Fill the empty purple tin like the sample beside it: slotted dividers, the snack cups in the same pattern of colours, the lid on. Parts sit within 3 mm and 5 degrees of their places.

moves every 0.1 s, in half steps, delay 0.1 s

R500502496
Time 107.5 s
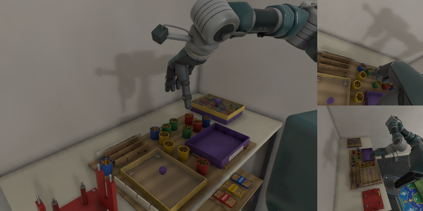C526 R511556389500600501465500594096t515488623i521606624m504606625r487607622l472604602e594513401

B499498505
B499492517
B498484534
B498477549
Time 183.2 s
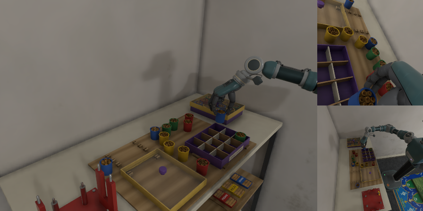C526 R565605463500600501400500500036t515520624i524571625m506571625r491540560l479539554e658566425

R537510400
R529520418
R522530439
R513540462t501508499r500502499l500501499
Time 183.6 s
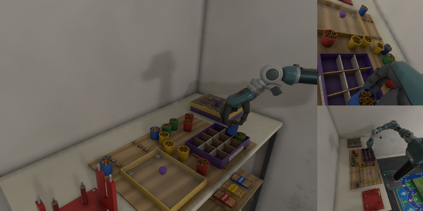C526 R572608444500600500400500500036t515521624i524571626m506571626r490540558l479540553e673557417

R506542478
R503530489
hold
hold
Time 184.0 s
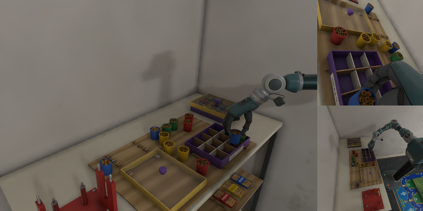C526 R574614441500600500400500500036t516521625i524571626m506571626r490542557l478541552e675555416

hold
R496518498497500499500
R496536498496500500500
R496546498496500500500
R499540498t500506499m500497499
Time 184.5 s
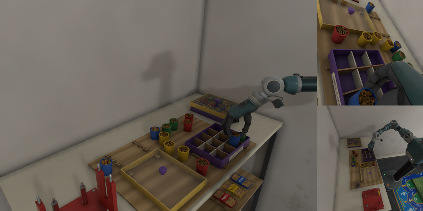C526 R573618441500600498400500500036t516521625i524571626m506571626r490542557l478541552e674556416

R500526496t500502500i500499500m500499500
R500512496t500499500i500501500m500501500
Rt500499500i500502500m500501500
Rt500498500i500502500m500502500
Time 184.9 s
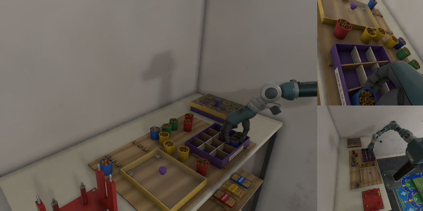C526 R573623441500600497400500500037t515520625i524572626m506571626r490542557l478541552e673558416

Rt500498500i500503500m500503500
Rt500495500i500506500m500506500r500499501l500499501
Rt500495500i500507500m500507500r500500503l500500503
R500500496r500499504l500500503
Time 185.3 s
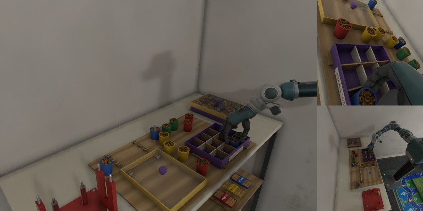C526 R573624441500600497400500500043t515517625i524575626m506575626r490542558l478541552e673559416

R494482494l500499503
R485456495t500499500i500499500m500500499l500499502
R458448492t500499500i500501500m500501500r500500502
R424458489m500501500r500500502l501500502e443544533
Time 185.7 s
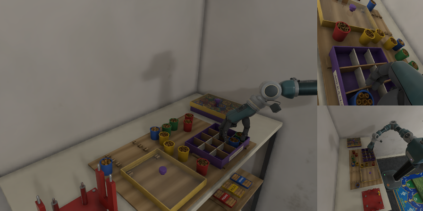C526 R572620441500600497400500500052t515513625i524580626m506580626r490541561l478540556e673558417

R394478485i500501500r500500502e414564543
R380490484502500499500r500500502
R373500481r500500502l500500502
R373500481503500501500
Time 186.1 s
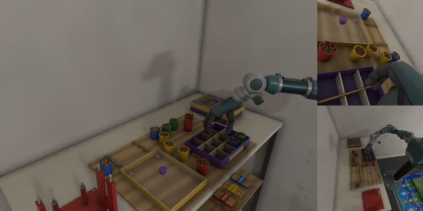C526 R553614439500600497400500500053t515513625i524581626m506581626r490541564l479540558e657570424

R375500480
R376500482r500499501l501499501
R386504483503500501500
R403506485
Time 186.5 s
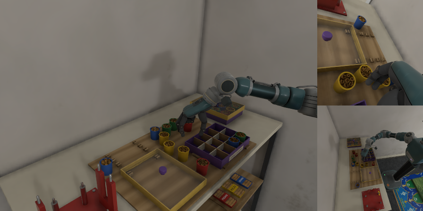C526 R527613436500600498400500500053t515513625i524581626m506581626r490541565l478540560e631579429

R427516487
R451524491503502501500
R474522495
R491510496
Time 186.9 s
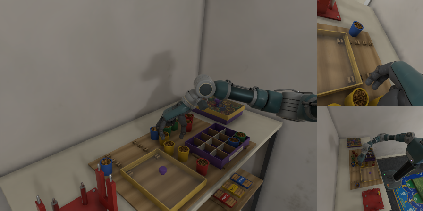C526 R510616434501600500400501500053t515513625i524581626m506581626r490540566l479539560e615582428

hold
hold
hold
R500520496
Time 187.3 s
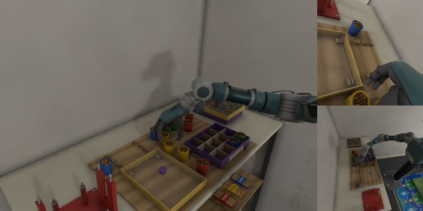C526 R509617434500600500400500500053t515513625i524581626m506581626r490540566l479539560e614583428

R500538496t500503500i500497500m500497500
R502538496t500505500i500495500m500495500
R501524497i500495500m500495500
Rt500505500i500494500m500495500
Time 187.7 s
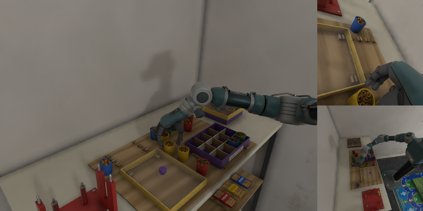C526 R509623434500600500400500500049t515515625i524578626m506578626r490540566l479539560e615585427

Rt500504500i500494500m500495500
Rt500504500i500494500m500495500
R502498496t500505500i500494500m500495500
R502480496t500500499i500499500m500497500
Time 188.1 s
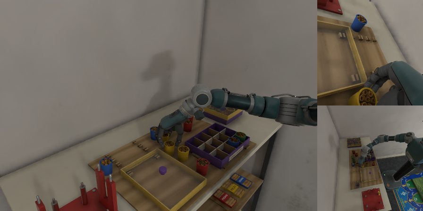C526 R509624434500600500400500500038t515519625i524572626m506573626r490540566l479539560e615586426

R502458496t500505499i499497499m500498499r500500499l500500499
R504434495t500509498i499496498m500497498r500500497l500500497
R513422495i499496499e505462516
R543428494t501509499m500497499r500500497l501500497
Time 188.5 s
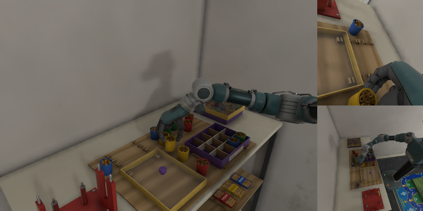C526 R510616434500600500400500500037t515519624i524570625m506571625r490540565l479539559e615583428

R574448492r500500497l501501497
R602472492i500495499
R615490491r500500497l500500498
R621500490l500500498
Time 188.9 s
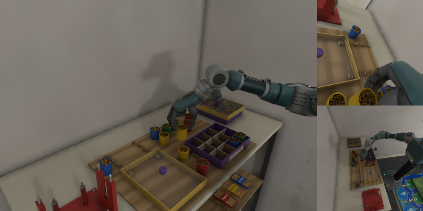C526 R523605433500600500400500500036t515520624i524571625m506571625r490540561l479540555e627577430

R621504490
R618506492500498500500r500501498
R611510491
R593518492l500501499
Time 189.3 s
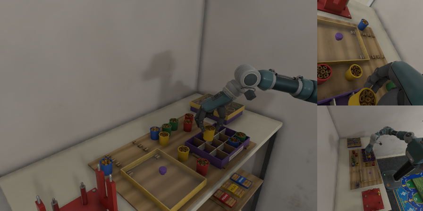C526 R548605432500600500400500500036t515520624i524570625m506571625r491540559l479540553e653570426

R568530493501500497500
R541542495r499502499l500501499
R520544495
R507530496
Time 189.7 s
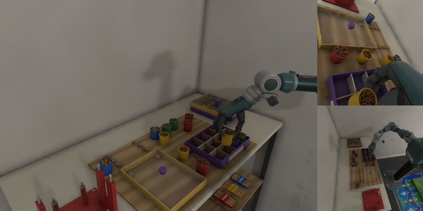C526 R564611431500600500400500500036t515520624i524570625m506571625r490541558l479541552e669562419

R501512497
hold
R500502496
R500504496
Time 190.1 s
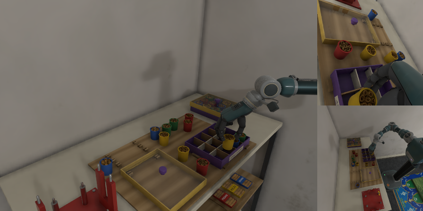C526 R564614431500600500400500500036t515520624i524570625m506571625r490542557l478541552e669561419

R497520495499500498500
R495536496
R495544496
R498540497t501506499i499497499m500497499
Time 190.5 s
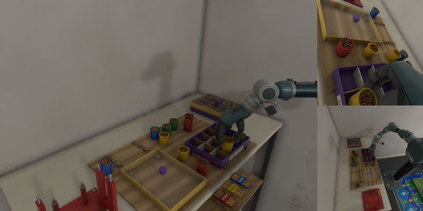C526 R564619431501600499400501500036t515520624i524570625m506571625r490542557l478541552e669563419

R500526496t500502500i500499500m500499500
R500512496t500499500i500501500m500501500
R500504496t500499500i500501500m500502500
Rt500498500i500502500m500502500
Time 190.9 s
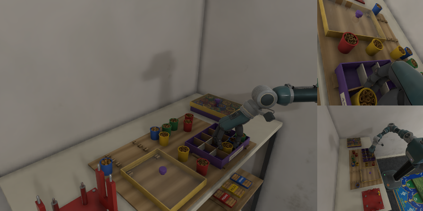C526 R564623431501600499400501500038t515519625i524571625m506572625r490542557l478541552e668565419

Rt500498500i500503500m500503500
Rt500495500i500507500m500506500r500499501l500500501
Rt500495500i500507500m500506500r500498503
R500498496m500505500r500497504l500498505
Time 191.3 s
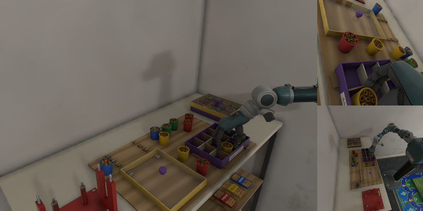C526 R564624431501600499400501500045t515516625i524577625m506577625r490542558l478541553e668565419

R495478499r500499506
R486454504500502500500m500501500r500500505l500500503
R459448521500508500500i500501500m500501500l500501503e459514521
R431460540500514500500r500500502l501500502
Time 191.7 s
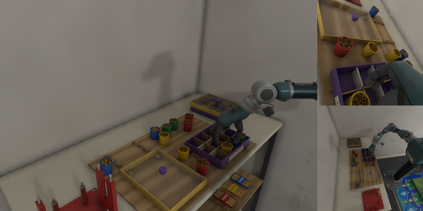C526 R562617432501600499400501501052t515513625i524580625m506580625r490540564l478540557e667565420

R406478557500516500500r500500502
R396492563500518500500
R392498565500520500500l500500501
R392500565503520501500
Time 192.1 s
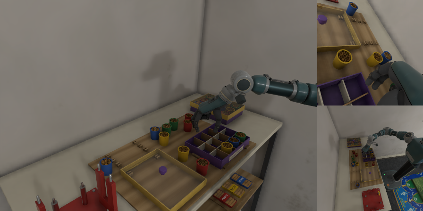C526 R542613445501600499401501513053t515513625i524580625m506581625r490540566l479539559e649574426

R392500565503520501500
R393502567503520501500
R404504561501518502500e387496505
R416510551503516501500
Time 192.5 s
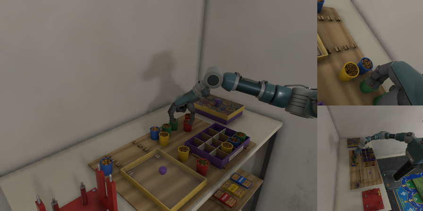C526 R520613459501600499404501526053t515513625i524580625m506581625r490540566l478539560e624579430

R439518538503512501500
R459528524503510501500
R480524514
hold
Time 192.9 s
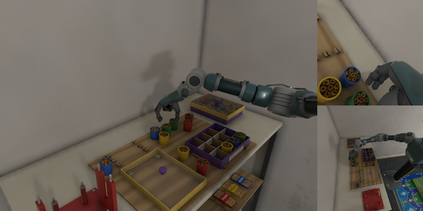C526 R507616467501600500406501534053t515513625i524580625m506581625r490540566l478539560e608578429

hold
hold
R502520496
R502536496t500503500i500497500m500497500
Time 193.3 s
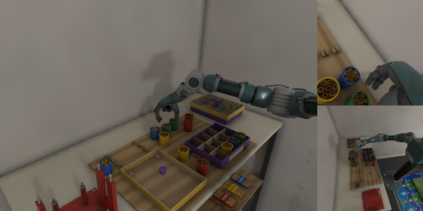C526 R507617467500600500406500534053t515513625i524580625m506581625r490540566l478539560e607578429

R502538496t500505500i500495500m500495500
R502522496m500495500
R501508495t500505500i500495500m500495500
Rt500504500i500495500m500495500
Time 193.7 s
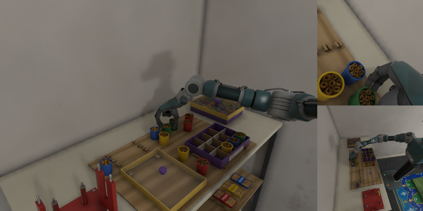C526 R507623467500600500406500534044t515517625i524576625m506576625r490540566l478539560e607581427

Rt500504500i500495500m500495500
R500498496t500504500i500495500m500495500
R500480496t500500499i499500500m500498500
R501458495t500505499i499498499r500500499l501500499
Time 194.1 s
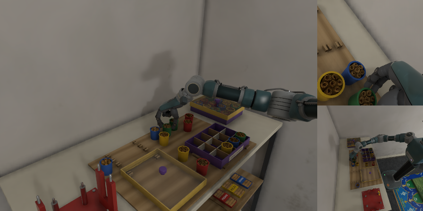C526 R507623467500600500406500534037t515519625i524572626m506571626r490540566l478539560e607581427

R505432493t501509498i499497499m500498499r500500497l501500497
R513420486500498500500
R529426467500492500500t500508499m500497499r500500497
R549444446500488500500i500496500r500500497l500500498
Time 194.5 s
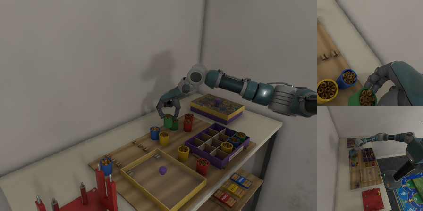C526 R509609466500600500406500533036t515521624i524572625m506572625r490540564l479539557e609577429

R570470429500486500500l500500498e577496506
R582488418500484500500t500506499r500500497l500500498e592496502
R587502410499482498500r500500497l500501498
R587504410499480498500
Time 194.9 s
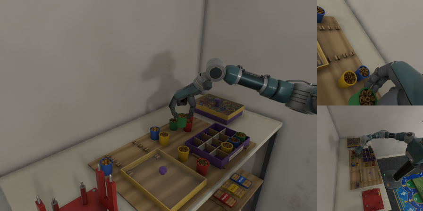C526 R524604452500600501403499523036t515521624i524572626m506572625r490540561l479540555e625575431

R587504410499480498500
R585502411499480498500r500501499l500501498
R581506413499482498500
R575512422498484501500
